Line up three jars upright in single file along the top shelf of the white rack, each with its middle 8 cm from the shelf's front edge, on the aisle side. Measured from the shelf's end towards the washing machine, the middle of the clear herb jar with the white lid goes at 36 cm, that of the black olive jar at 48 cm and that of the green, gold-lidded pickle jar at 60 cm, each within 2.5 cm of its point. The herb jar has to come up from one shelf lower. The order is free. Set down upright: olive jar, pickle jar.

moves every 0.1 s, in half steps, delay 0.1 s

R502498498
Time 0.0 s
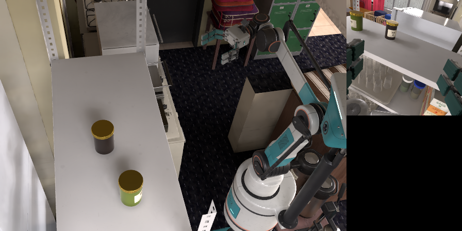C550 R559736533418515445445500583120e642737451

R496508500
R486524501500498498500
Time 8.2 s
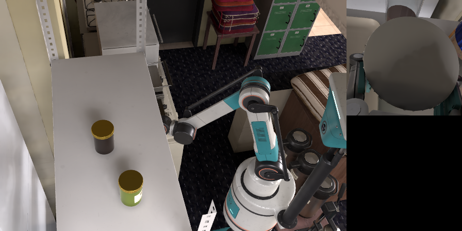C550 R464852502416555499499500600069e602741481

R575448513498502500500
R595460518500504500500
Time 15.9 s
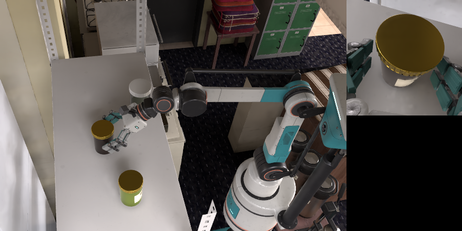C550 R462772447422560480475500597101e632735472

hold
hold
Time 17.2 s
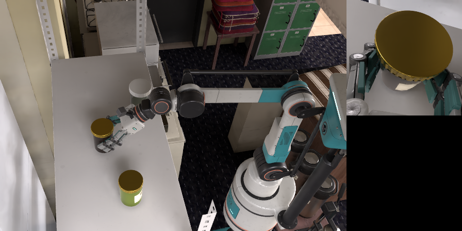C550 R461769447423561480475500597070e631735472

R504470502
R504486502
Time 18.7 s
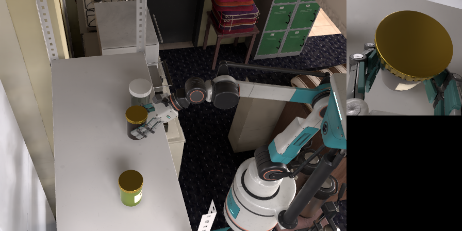C550 R494768461421560484481501598070e666739472

R522528511
R508522504500500498525
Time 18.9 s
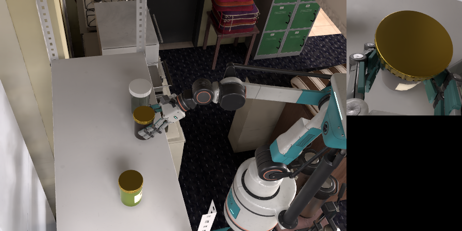C550 R497771463421560486482501598070e669740472

R504510504
R504500504
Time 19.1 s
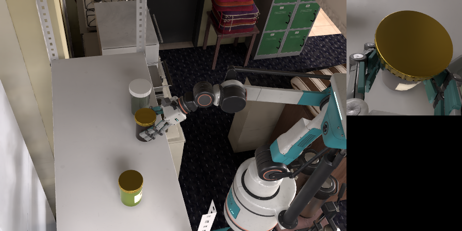C550 R497774463422560485482501598078e668740472

hold
hold
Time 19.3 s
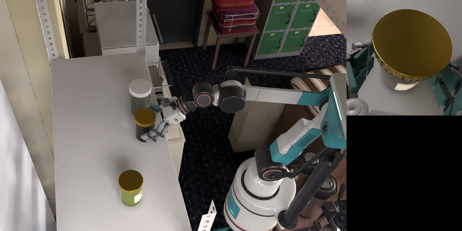C550 R498774463422560485482501598096e669740472

hold
hold
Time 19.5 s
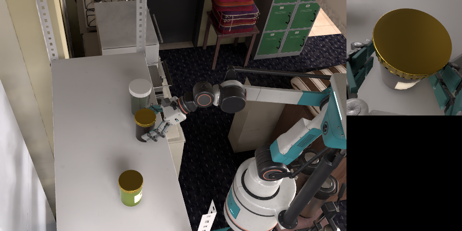C550 R498774463422560485482501598096e668740472

R512480505
R524460505500502500500
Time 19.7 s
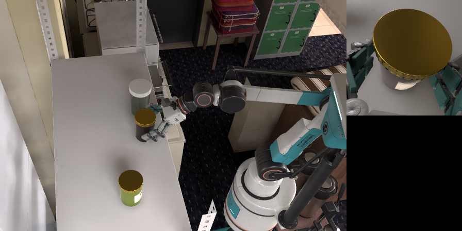C550 R498774463422560485482501598096e669740472

R540440504
R548422500502500500507
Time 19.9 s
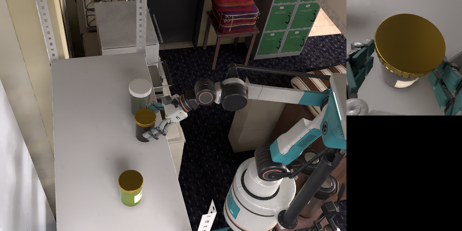C550 R501768463422561486483501599096e672741472

R549414482502496498500
R542416458500492498500
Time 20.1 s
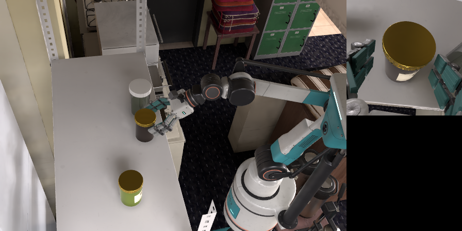C550 R506759463422561486482500598097e675742473

R525434431500486500500
R510456408500478500500
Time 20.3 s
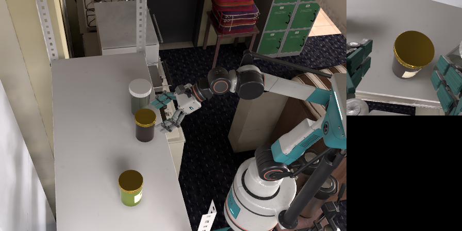C550 R510751457423562484479500598103e674742475

R495482396500476500500
R485500391500474500500
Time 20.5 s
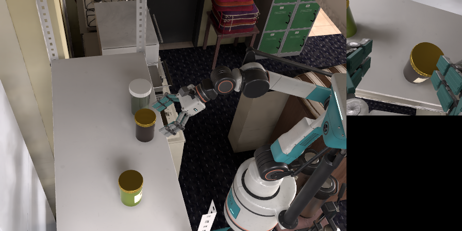C550 R511747446425562478471499596103e671741478

R479508389498474500500
R479512391498476502500
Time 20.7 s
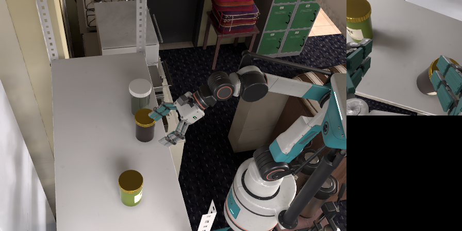C550 R508748434427562471462499593103e666739480

R481514397498476502500
R484514407498478500500
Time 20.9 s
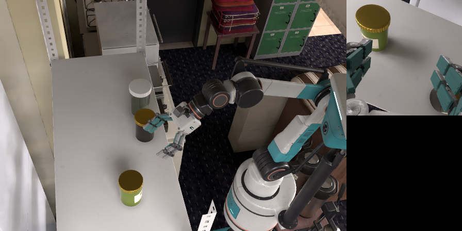C550 R506749422430562465455499589103e661738480

R487510427498484500500
R492508450498488500500
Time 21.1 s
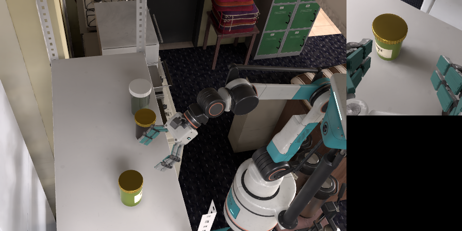C550 R504751414432562461450499586103e658737480

R497502476
hold
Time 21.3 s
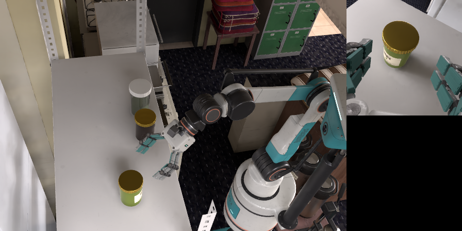C550 R503752407434562457445500584103e654737480

hold
hold
